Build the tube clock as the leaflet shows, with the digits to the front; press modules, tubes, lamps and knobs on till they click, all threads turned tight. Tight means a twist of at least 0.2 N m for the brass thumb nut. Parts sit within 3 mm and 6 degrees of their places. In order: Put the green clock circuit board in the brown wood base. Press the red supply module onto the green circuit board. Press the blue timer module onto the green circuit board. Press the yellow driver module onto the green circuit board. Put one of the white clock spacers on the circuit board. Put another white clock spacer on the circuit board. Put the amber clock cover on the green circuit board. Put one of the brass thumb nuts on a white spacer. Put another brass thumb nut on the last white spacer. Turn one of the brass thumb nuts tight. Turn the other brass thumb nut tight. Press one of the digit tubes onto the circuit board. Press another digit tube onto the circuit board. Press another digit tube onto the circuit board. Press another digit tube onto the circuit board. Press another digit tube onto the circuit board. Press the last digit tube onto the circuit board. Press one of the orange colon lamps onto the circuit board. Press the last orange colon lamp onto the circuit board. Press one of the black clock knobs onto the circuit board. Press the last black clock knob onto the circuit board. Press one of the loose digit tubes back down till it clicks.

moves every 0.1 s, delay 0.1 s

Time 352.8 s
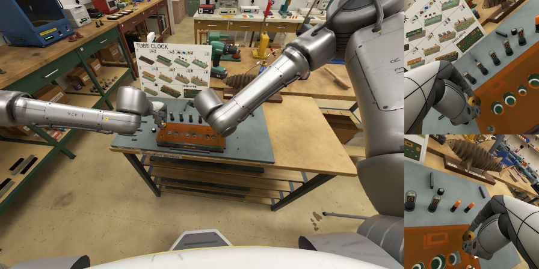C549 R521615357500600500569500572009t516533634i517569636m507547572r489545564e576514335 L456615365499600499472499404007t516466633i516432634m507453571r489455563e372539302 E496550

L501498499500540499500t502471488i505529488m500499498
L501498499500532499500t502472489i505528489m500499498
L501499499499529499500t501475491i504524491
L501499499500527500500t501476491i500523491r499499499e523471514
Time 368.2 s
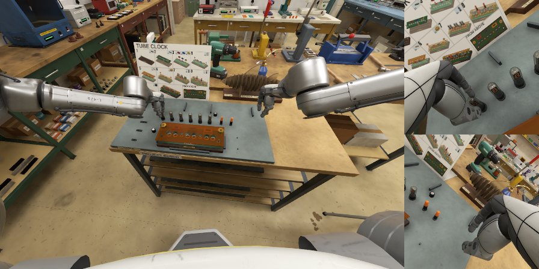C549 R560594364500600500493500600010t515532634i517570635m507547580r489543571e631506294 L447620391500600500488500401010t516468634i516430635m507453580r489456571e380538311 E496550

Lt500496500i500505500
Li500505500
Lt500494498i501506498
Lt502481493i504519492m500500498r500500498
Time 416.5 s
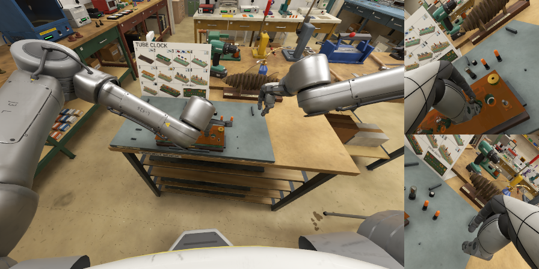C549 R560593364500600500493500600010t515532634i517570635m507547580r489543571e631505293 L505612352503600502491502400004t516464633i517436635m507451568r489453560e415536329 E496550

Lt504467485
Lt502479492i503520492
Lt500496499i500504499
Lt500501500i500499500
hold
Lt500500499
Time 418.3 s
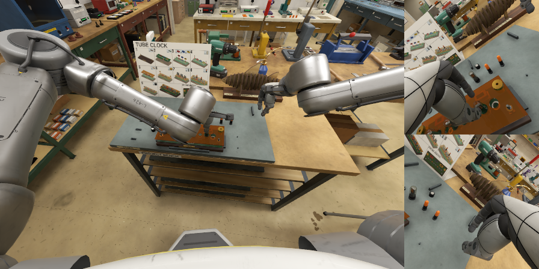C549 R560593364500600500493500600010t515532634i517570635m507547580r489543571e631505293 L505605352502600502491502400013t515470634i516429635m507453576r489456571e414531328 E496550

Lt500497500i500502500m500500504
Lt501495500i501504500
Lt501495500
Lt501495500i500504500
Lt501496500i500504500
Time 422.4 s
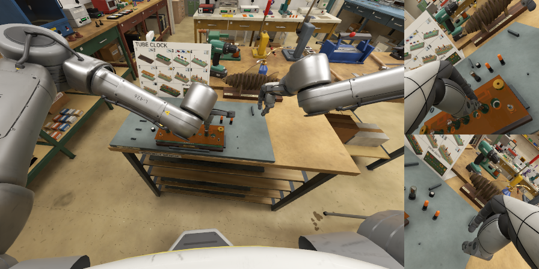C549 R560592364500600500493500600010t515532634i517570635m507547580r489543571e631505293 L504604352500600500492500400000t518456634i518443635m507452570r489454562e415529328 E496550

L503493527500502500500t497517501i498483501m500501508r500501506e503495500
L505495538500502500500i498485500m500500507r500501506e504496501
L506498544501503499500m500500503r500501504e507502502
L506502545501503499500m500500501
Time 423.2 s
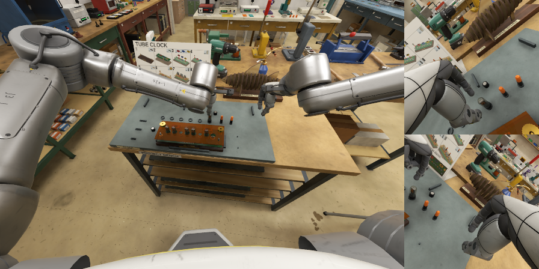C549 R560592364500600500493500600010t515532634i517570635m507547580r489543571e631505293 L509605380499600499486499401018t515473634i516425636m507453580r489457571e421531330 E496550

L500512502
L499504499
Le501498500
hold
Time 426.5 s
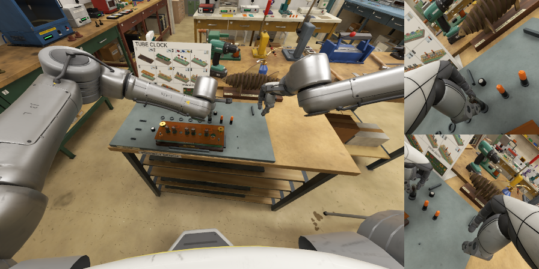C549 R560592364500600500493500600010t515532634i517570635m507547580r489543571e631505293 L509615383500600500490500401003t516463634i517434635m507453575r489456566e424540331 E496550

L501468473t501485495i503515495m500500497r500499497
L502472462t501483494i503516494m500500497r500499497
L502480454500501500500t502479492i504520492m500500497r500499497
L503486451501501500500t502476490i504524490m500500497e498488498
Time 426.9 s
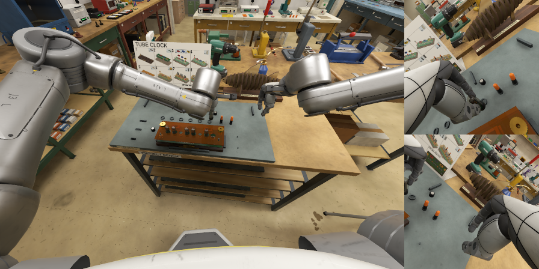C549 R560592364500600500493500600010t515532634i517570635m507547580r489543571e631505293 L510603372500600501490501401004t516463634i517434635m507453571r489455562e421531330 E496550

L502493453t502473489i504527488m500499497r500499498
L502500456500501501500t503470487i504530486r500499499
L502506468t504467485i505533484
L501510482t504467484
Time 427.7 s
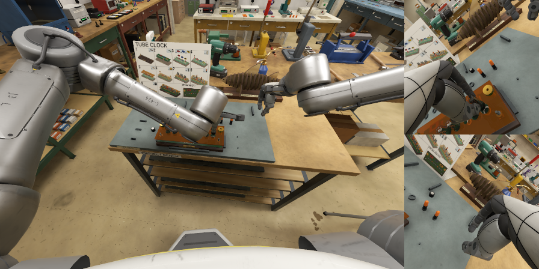C549 R560592364500600500493500600010t515532634i517570635m507547580r489543571e631505293 L511604351500600502488502401004t516463633i517434635m507452568r489454560e422530330 E496550

Lt501485495
L499501498501499499500t502485495
L498503497503497499500t502484495r500500501
L498505497t502484495m500500501
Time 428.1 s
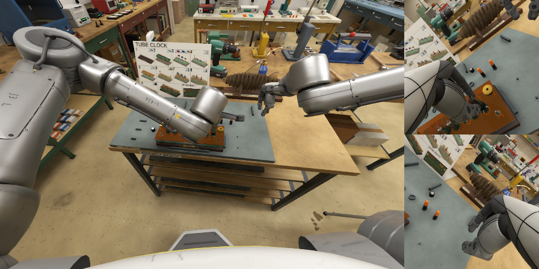C549 R560592364500600500493500600010t515532634i517570635m507547580r489543571e631505293 L511605351500600502489502401005t516463634i517434635m507451567r489453559e422531330 E496550

L499505498t502484495
L499507499t502484495
L499508499t502484495e501505501
L499506499t502484495e501503501
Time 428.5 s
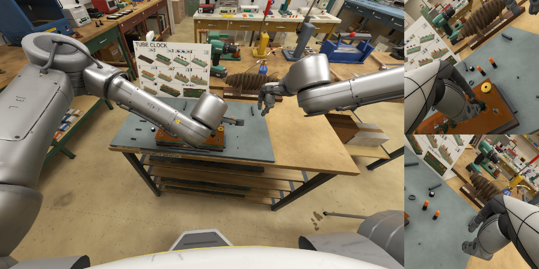C549 R560592364500600500493500600010t515532634i517570635m507547580r489543571e631505293 L511608351500600504491504401005t516464634i517434635m507451568r489453560e422533330 E496550

Lt502484495
L499500499t502484495
Lt502484495
L499499499t502484495
L499500499501499500500t502484495
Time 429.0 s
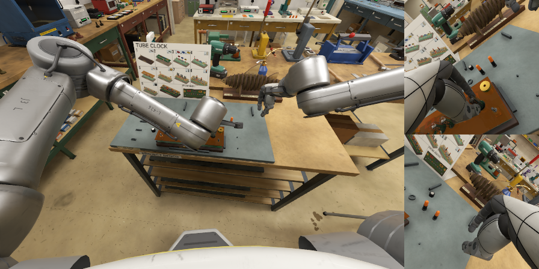C549 R560593364500600500493500600010t515532634i517570635m507547580r489543571e631506294 L511610351500600504491504401005t516464634i517434635m507451568r489453560e423535330 E496550

L498503499t502484495
L498504499t501484495
L499504499t501484495
L499505499t501484495
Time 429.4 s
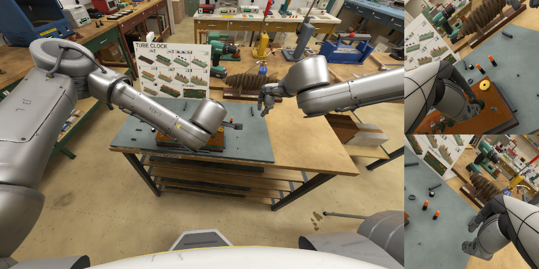C549 R560593364500600500493500600010t515532634i517570635m507547580r489543571e631506294 L511611351500600505492505400005t516464634i517434635m507451568r489453560e423536331 E496550

L499505499t501484495
L499503499t501484495
Lt502483494i503517494
Lt502479492i504520492
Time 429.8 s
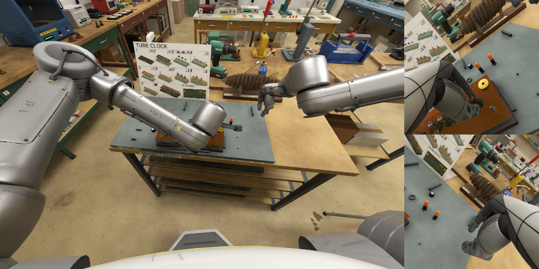C549 R560593364500600500493500600010t515532634i517570635m507547580r489543571e631506294 L511613351500600505492505400005t516463634i517434635m507451568r489453560e423537331 E496550

Lt502475490i504524490
Lt502478491i503522491
Lt501491497i502509497
Lt500501500i501500500
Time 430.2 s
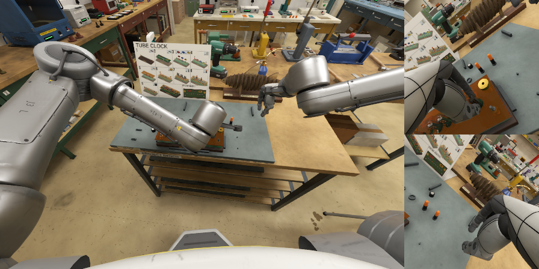C549 R560593364500600500493500600010t515532634i517570635m507547580r489543571e631506294 L511613351500600505492505400004t516463634i517434635m507451568r489453560e423537331 E496550

Li500499500
Lt500501500
Lt500501500i500499500
Lt500502500i500498500
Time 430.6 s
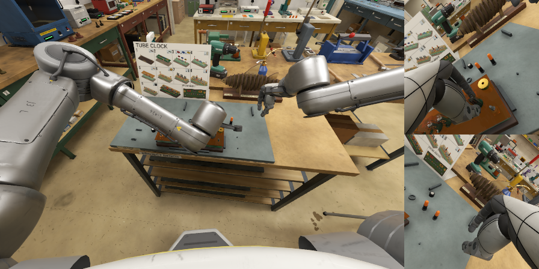C549 R560593364500600500493500600010t515532634i517570635m507547580r489543571e631506294 L511613351500600505492505400007t516465634i517432635m507451568r489453560e423538331 E496550

Lt499503500i500497500
Li500498500m500501501r500501501
L499493498t500502500m500501505r500502505
L499484499t500502500m499502508r500503507
L499480499m499502508r500502507
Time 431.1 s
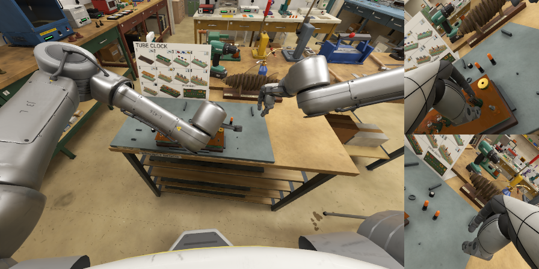C549 R560593364500600500493500600010t515532634i517570635m507547580r489543571e631506294 L511613351500600505492505400012t516468634i517429635m508452570r489454562e423537331 E496550

L499481499r500501505e499485498
L499488499i499500500r500500504
Lm500500502r500500502
L499498499
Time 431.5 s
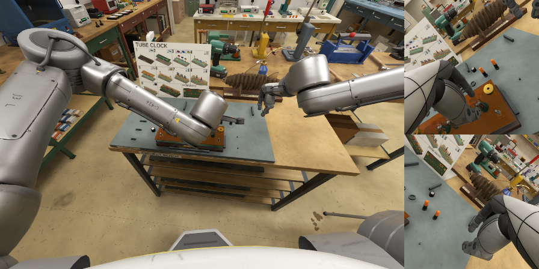C549 R560593364500600500493500600010t515532634i517570635m507547580r489543571e631505294 L511605351500600505492505400012t515469634i517429635m507454577r489456570e422531330 E496550

Lm500499502
Li500501500m500499502
Lt500497501i500505500
hold
Lt501496500i501505500
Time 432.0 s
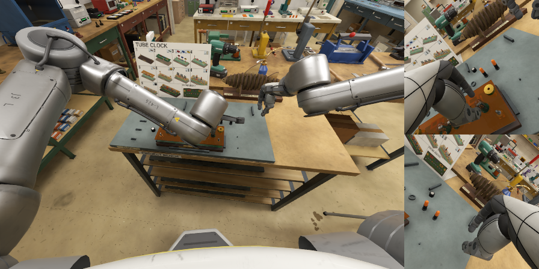C549 R560593364500600500493500600010t515532634i517570635m507547580r489543571e631505293 L511605351500600505492505400011t515469634i516430636m507453580r489456571e422531330 E496550

Lt501495500i501505500
Lt501495500i501505500
Lt501496500i500505500
Lt501495500i500505500
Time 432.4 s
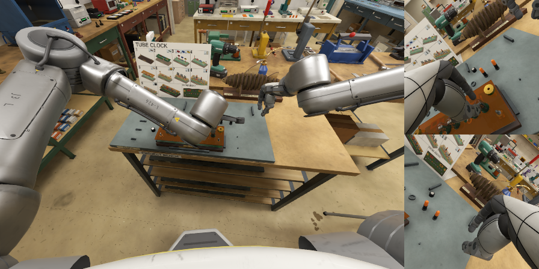C549 R560593364500600500493500600010t515532634i517570635m507547580r489543571e631505293 L511605351500600505492505400002t516463634i517436636m507453580r489456571e422531330 E496550

Lt501495500i501505500
Lt501495500i501506500
Lt501495500
L500500500498499500500t500497499i500504499
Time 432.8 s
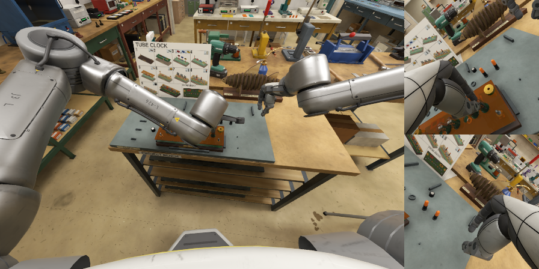C549 R560593364500600500493500600010t515532634i517570635m507547580r489543571e631505293 L511605351500600505492505400000t517458635i518442636m507453580r489456571e422531330 E496550

L500502501496499500500t501486495i502515495m500500498r500500498
L500504501496500500500t501489496i502512496m500500496r500500497
L499507500t502483494i503518493r500500497
L499510499t502484495i503514495m500500497r500500497
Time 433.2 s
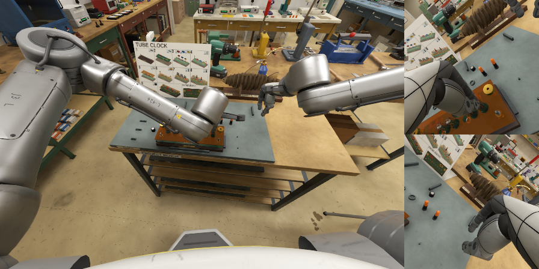C549 R560593364500600500493500600010t515532634i517570635m507547580r489543571e631505294 L511606351500600501492501400000t517457634i518446635m507453578r489456569e422531330 E496550

L499513498t504465483i505533481m500500497r500500497
L499516498t504469486i502527485m500500497r500499497
L499520498t503475490i502522489m500500497r500499497
L499521498t502480493i502517493m500499497r500499498
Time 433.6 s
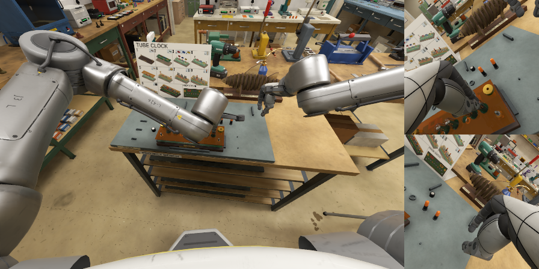C549 R560593365500600500493500600010t515532634i517570635m507547580r489543571e631506295 L512606352501600502492502400000t517457635i519447635m507453574r489456565e423533331 E496550

L498520498t502486496i502511496m500499499
L498515498t501490497i501507497m500500501r500500502
L499507498t501490497m500501503r500501503
L499500498e501496500
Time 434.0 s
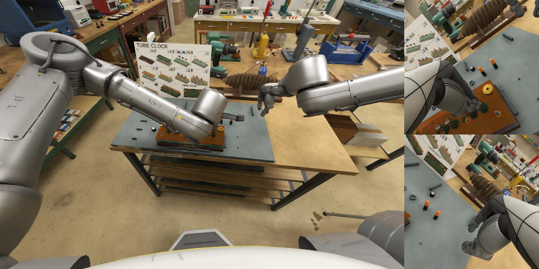C549 R560593365500600500493500600010t515532634i517570635m507547580r489543571e631506295 L511606353501600501492502400000t517457635i519447635m507452572r489455564e423533332 E496550

L499493498t501489497m500500502r500501502e501491499
L499492498t501489497m500500502
L499494497t501495499i499497501m500500502r500500502
Lm500500503r500500503
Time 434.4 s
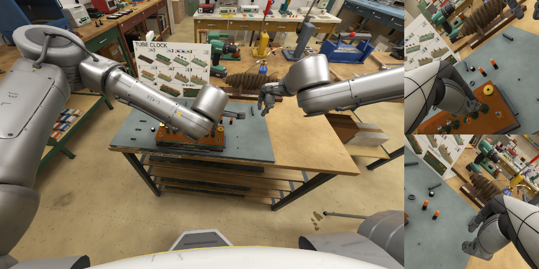C549 R560593364500600500493500600010t515532634i517570635m507547580r489543571e630505293 L511604351500600500492500400000t517459635i519448635m507453575r489456567e422530330 E496550

Lm500500503
Lt501489497i501508498
Lt501488497i501510497m500500499r500500499
Lt501489496
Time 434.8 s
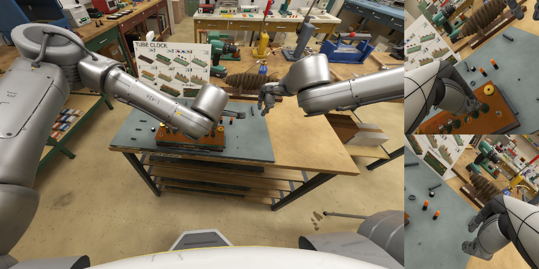C549 R560592364500600500493500600010t515532634i517570635m507547580r489543571e631505293 L511604351500600500492500400000t517456635i518444636m507453579r489456570e422529330 E496550

L499499499t501492498i501507498m500500497r500500497
Lt501497499i501503499
Lm500500499r501500500
Lt500498499i500501500m500500502r500500502
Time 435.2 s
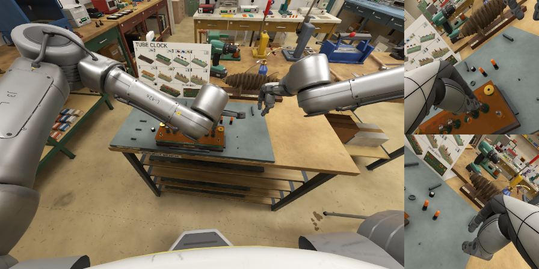C549 R560592364500600500493500600010t515532634i517570635m507547580r489543571e631505293 L511604351500600500492500400000t517457635i518444636m507453576r489456567e422529330 E496550

Lt501498499i500499500m500500503r500500503
Lm500500503
Lt501496498i500501499
Lt501497499i500499500m500500501r500500501
Lm500500501
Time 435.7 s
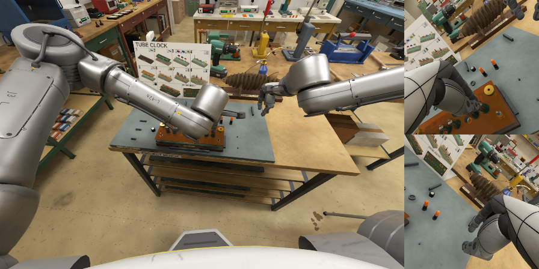C549 R560593364500600500493500600010t515532634i517570635m507547580r489543571e631505293 L511604351500600500492500400000t517458635i518446635m507453579r489456570e422529330 E496550

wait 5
Lr500500501
R496499501 L495497499
R489498506500502500500 L485491499500499500500
R479501512500505500500 L472487500t501497499
R469507518500507499500 L458487501500498500500
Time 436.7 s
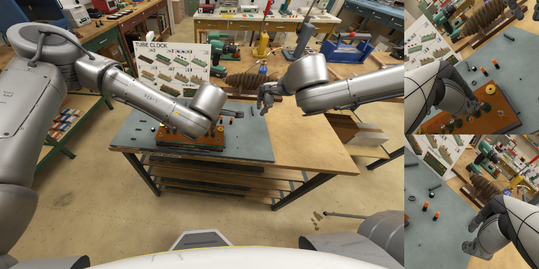C549 R558592365499600500494500600010t515532634i517570635m507547580r489543571e629505295 L508603351500600500493500400000t517459635i519446635m507453580r489456571e419529329 E496550

R464514523500508499500 L450488501500498500500e455489483
R463518524501508500500 L447490501500498500500e453489479
R467522521501507500500 L448491500500498500500t501496499e453492476
R472527517501506500500 L448493499500497501500r500500499e453494474
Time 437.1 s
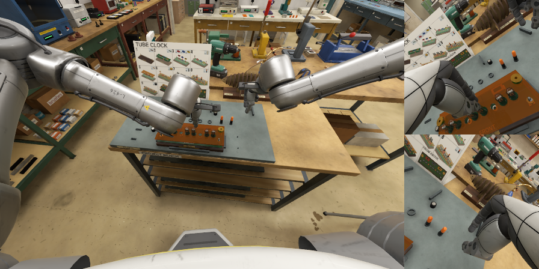C549 R545598374500600499505501600010t515532634i517570635m507547580r489543571e616506311 L491598352500600501495501400000t517459635i519446635m507453580r489456571e402524322 E496550

R480528512501505500500 L448493500500497501500e454495471
R489524507 L447493501500498500500e456497467
R496516502 L447494501499498500500e457495464
L448494500499498500500
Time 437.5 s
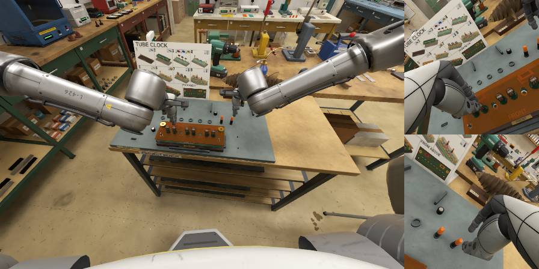C549 R537609380500600500512500599010t515532634i517570635m507547580r489543571e605513322 L469595352500600501499501400000t517459635i519446635m507453580r489456571e383522310 E496550

L448495500500497501500
L448496501500497501500t501497499
L447497501
L447497501500498500500e474496459
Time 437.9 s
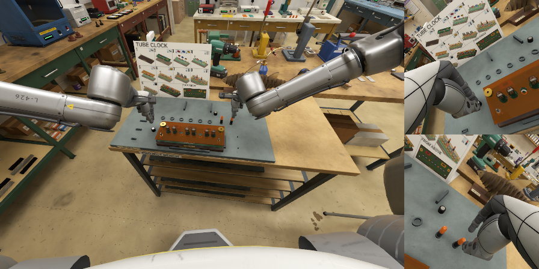C549 R536611380500600500512500599010t515532634i517570635m507547580r489543571e605514323 L447593353500600500502500400000t517459635i519446635m507453580r489456571e367521294 E496550

L448498501500497500500t501496499e477495460
L450498501500497500500
L456500500m500500499
L468502500500499501500
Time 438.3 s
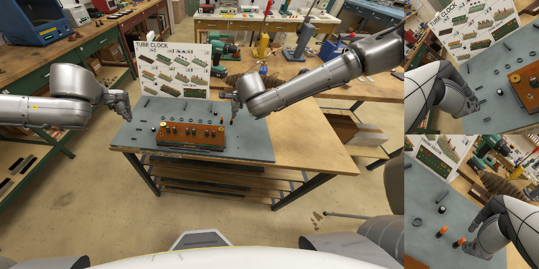C549 R537611380500600500512500599010t515532634i517570635m507547580r489543571e605514323 L426593354500600500505500400000t517459635i519446635m507453580r489456571e357519276 E496550

L480503500500499501500
L492502500
hold
hold
